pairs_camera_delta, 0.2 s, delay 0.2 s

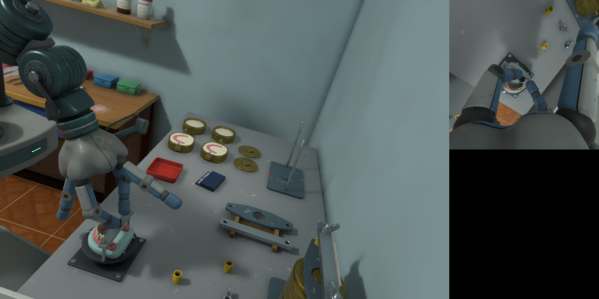R -193 116 575, 24 90 37, -20 42 -89, 17, tips 0 -18 157, 118 0 144, 0 18 157, -118 0 143. Camera 504, 22 -86 -45

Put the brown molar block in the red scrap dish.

position x=-4 y=-45 z=+51 rotation rx=+0.2 ry=-0.3 rz=+0.8 grip=+7 thumb thumb_x=+0 thumb_y=-4 thumb_z=+0 index index_x=+5 index_y=+0 index_z=-4 middle middle_x=+0 middle_y=+3 middle_z=+0 ring ring_x=-5 ring_y=+0 ring_z=-4
